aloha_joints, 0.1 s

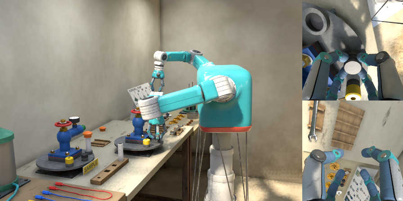R joints 78 96 -61 122 -77 87 -93, 385 -377 274, 14 0 -99, 75 -66 10, 46, tips 0 -30 123, 30 0 123, 0 30 123, -30 0 123. L joints 73 28 -75 110 -106 90 -74, 345 43 79, 2 1 -100, -98 -18 -2, 25, tips 0 19 121, 18 0 120, 0 -19 120, -20 0 120. Torso joints 450. Base. Camera 177 1732 605, 11 -98 -19, -99 -11 -2
[1.277, 0.482, -1.311, 1.927, -1.848, 1.570, -1.285, 0.20, 0.000, 0.019, 0.121, 0.018, 0.000, 0.120, 0.000, -0.019, 0.120, -0.020, 0.000, 0.120, 1.357, 1.668, -1.067, 2.133, -1.349, 1.512, -1.620, 0.36, 0.000, -0.030, 0.123, 0.030, 0.000, 0.123, 0.000, 0.030, 0.123, -0.030, 0.000, 0.123, 0.450, 0.000, 0.000, 0.000]

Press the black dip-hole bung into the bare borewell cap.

[1.262, 0.473, -1.329, 1.911, -1.867, 1.553, -1.293, 0.08, 0.000, -0.001, 0.109, -0.011, 0.002, 0.101, 0.000, 0.010, 0.101, 0.011, 0.002, 0.100, 1.357, 1.666, -1.067, 2.129, -1.349, 1.512, -1.623, 0.36, 0.000, -0.030, 0.123, 0.030, 0.000, 0.123, 0.000, 0.030, 0.123, -0.030, 0.000, 0.123, 0.450, 0.000, 0.000, 0.001]
